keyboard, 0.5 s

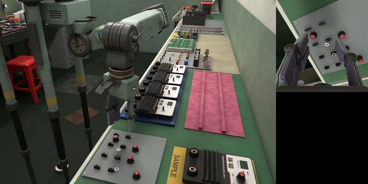R -48 377 559, -2 100 2, 79 3 -62, 52. Base. Camera 1264, 0 45 89, 100 0 0

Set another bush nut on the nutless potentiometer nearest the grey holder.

> a23 f41 s25 q18
